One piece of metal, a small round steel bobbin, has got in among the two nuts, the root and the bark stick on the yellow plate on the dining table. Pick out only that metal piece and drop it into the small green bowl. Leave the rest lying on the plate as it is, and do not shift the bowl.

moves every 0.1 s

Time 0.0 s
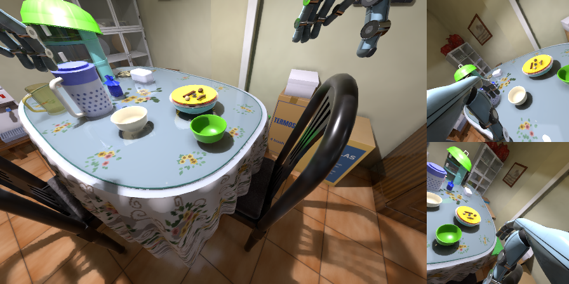C543 R545505325500600500481500598108t516523626i525655627m507655627r489656622l472656603e607511283 L421515313500600500519500402108t516477626i525345627m507345627r489344622l472344603e382523252

hold
Li499500500m500502500
Li497500500m499522502r500512503l500503502
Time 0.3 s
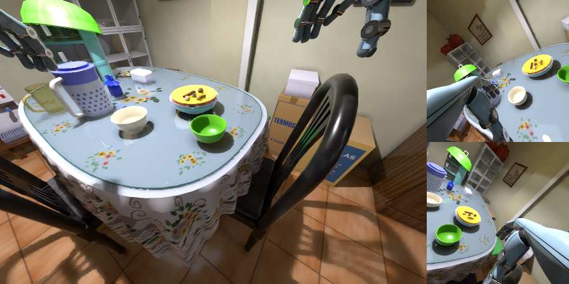C543 R545505325500600500481500598108t516523626i525655627m507655627r489656622l472656603e607511283 L421515313500600500519500402108t516477626i524345627m506346627r489344623l472344603e382523252

Li494500500m498556492r499548501l502530515
Li493500500m500572472r500579478l507571508
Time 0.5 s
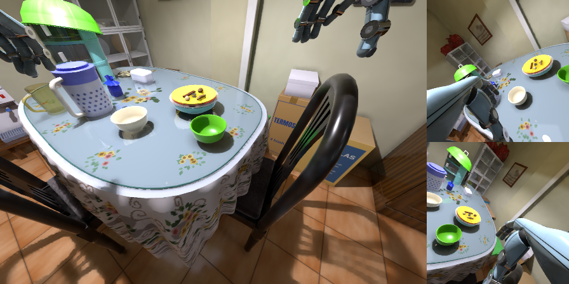C543 R545505325500600500481500598108t516523626i525655627m507655627r489656622l472656603e607511283 L421515313500600500519500402095t516477626i520345627m504386625r488377626l473363614e382523252

Lm502560455r501575450l509587472
Li497500500r502542453l504559448
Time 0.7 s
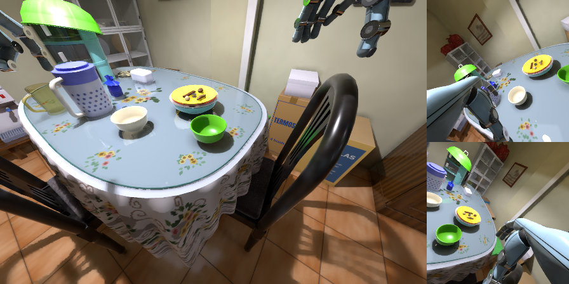C543 R545505325500600500481500598108t516523626i525655627m507655627r489656622l472656603e607511283 L421515313500600500519500402076t516478627i517345627m507426593r489432589l479431598e382523252

Lm501510482r501513472l502523458
Lm500502494r501502492l501503482
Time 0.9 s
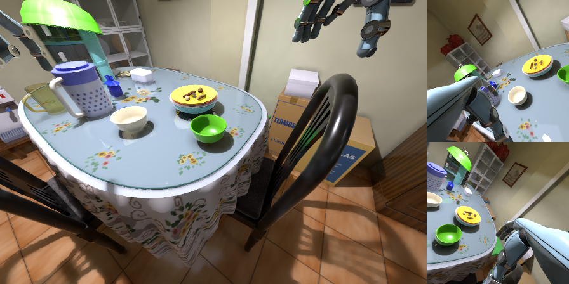C543 R545505325500600500481500598108t516523626i525655627m507655627r489656622l472656603e607511283 L421515313500600500519500402073t516477627i516345627m507431583r490436574l479439569e382523252

Ll502500497
Lr501500498l502500497
Lt500499500i500502500l501500495
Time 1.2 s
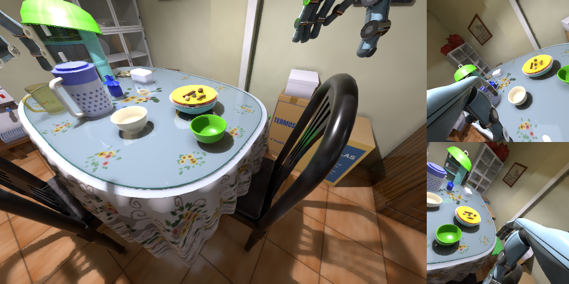C543 R545505325500600500481500598108t516523626i525655627m507655627r489656622l472656603e607511283 L421515313500600500519500402073t516477626i516345627m507431582r490437573l479439568e382523252

L505501507500501500500t500492501i500512500e501498502
L511503519500503500500t500490502i500512500e502492502
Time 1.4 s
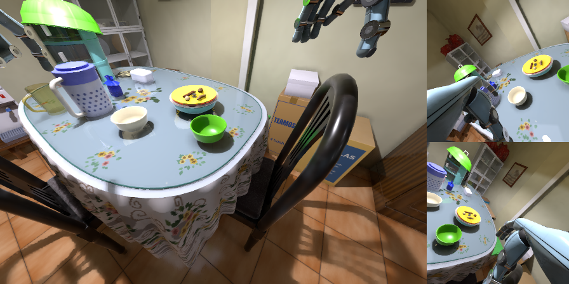C543 R545505325500600500481500598108t516523626i525655627m507655627r489656622l472656603e607511283 L422515313500600500519500402071t516476626i516346627m507431582r491437572l480440565e382523252

L518505530500504500500t500489500i500512500e505488507
L522507538500505500500t500488500i500512500e508489514
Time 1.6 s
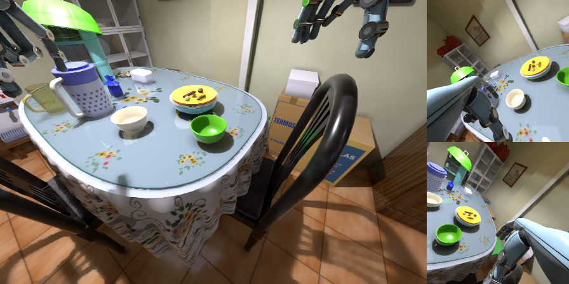C543 R545505326500600500481500598108t516523626i525655627m507655627r489656622l472656603e607511283 L426516321500600499515499401057t516467628i516357627m507431582r491437572l480440563e383520254

L525508543501505500500t500490500i500512500e513498526
L527509545501505499500i500512500e518504534
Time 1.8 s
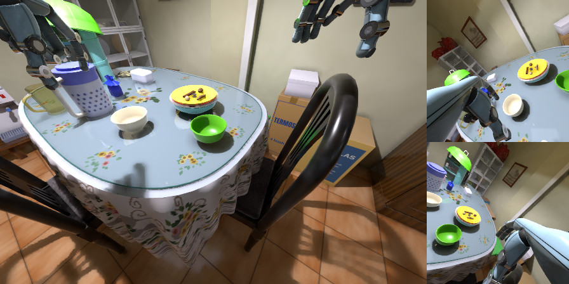C543 R545505325500600500481500598108t516523626i525655627m507655627r489656622l472656603e607511283 L431518330499600499512499401046t516461629i516366627m507431582r491437572l480440563e386519260

L528510546501506499500i500512500
L528510546502506500500t500496498i500512500
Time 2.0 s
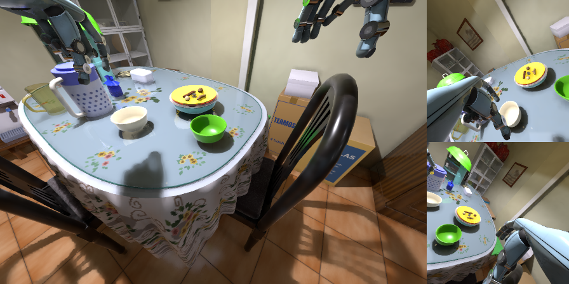C543 R545505325500600500481500598108t516523626i525655627m507655627r489656622l472656603e607511283 L437520340500600498507498400040t516459628i516373627m507431582r491437572l480440563e391520267

R500499499 L528511546502506500500t500496499i500512500
L528511545502506500500t500489500i500511500
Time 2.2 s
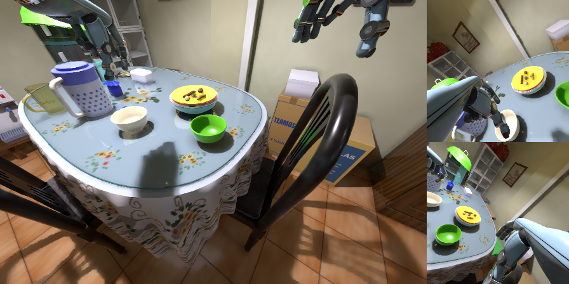C543 R545505325500600500481500598108t516523626i525655627m507655627r489656622l472656603e607511283 L441522347500600499504499400036t516457628i516379627m507431582r491437572l480440563e397522275

L527512545501506500500t500488500i500505500
L527513546501506500500t500488500i500504500
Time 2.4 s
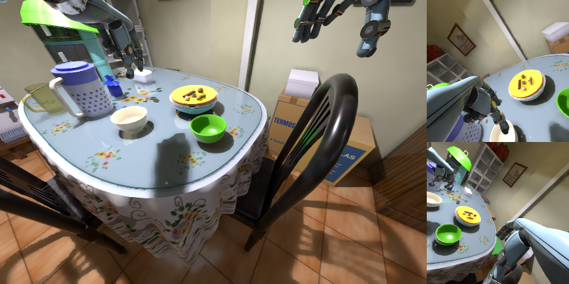C543 R545505325500600500481500598108t516523626i525655627m507655627r489656622l472656603e607511283 L448525360500600498498498400024t517449628i516387627m507430582r491437572l480440563e403523281

L527514546502506500500t500488499
L527515545502505500500t500488499
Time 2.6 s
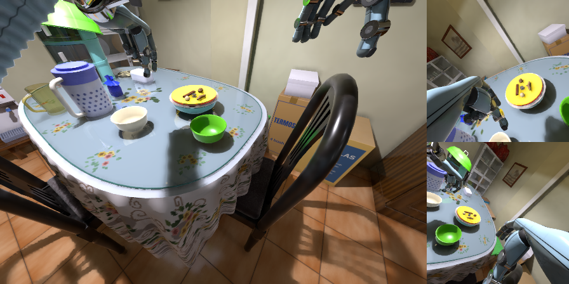C543 R545505325500600500481500598108t516523626i525655627m507655627r489656622l472656603e607511283 L453527367500600498495498400019t517444628i516387627m507430582r491437572l480440563e409524286

L527516544502505499500t499500500i500503500m500501499r499500499l501500499
L527517544502506499500t499500500m500502496r499500497l501500497
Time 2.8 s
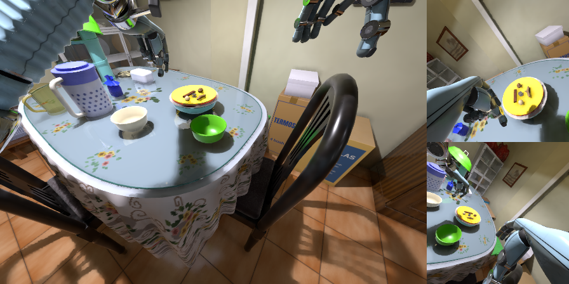C543 R545505325500600500481500598108t516523626i525655627m507655627r489656622l472656603e607511283 L460531380500600498490498401012t517438627i516389627m507430582r491437571l480440563e417524291

L526519544502506500500t499499500i500501500m500501500r499500500l500500499
L525521543502505500500t499496500i500501500m501501498r500500499l501500498
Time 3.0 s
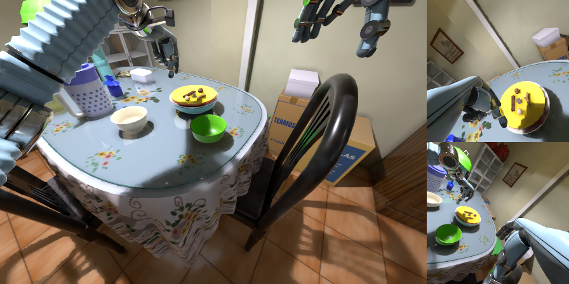C543 R545505325500600500481500598108t516523626i525655627m507655627r489656622l472656603e607511283 L464534387500600499486499401013t517440627i516390627m507431581r490437570l479440562e425524295

L523522538502504500500m501501496r500500497l501500497
L520522533502503500500t499496499i500498500m500501500r500500501l501500501
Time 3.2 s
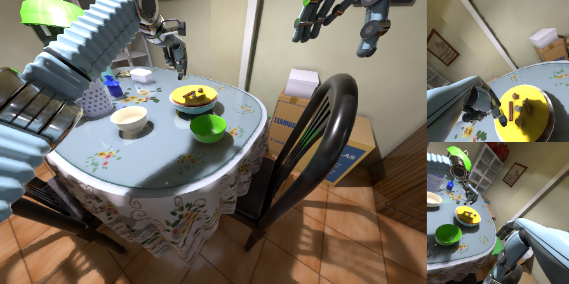C543 R545505325500600500481500598108t516523626i525655627m507655627r489656622l472656603e607511283 L470540398500600498482498402010t517437628i516390627m507431581r491437569l479439561e435524298

L515519526i500498500
L511516519
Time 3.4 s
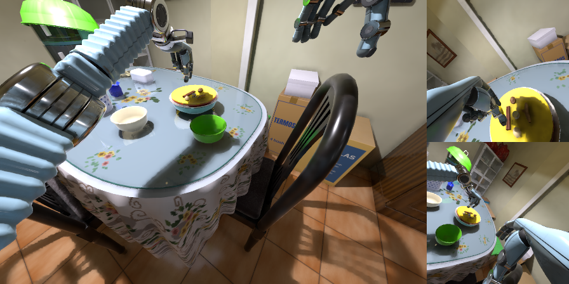C543 R545505325500600500481500598108t516523626i525655627m507655627r489656622l472656603e607511283 L474545404500600499480499402010t517436627i516389627m507431581r491437570l479440562e443523300

L507513513t499500500i500502500l501500500
L505509508501500500500t499500500m501501497r500500497l501500497
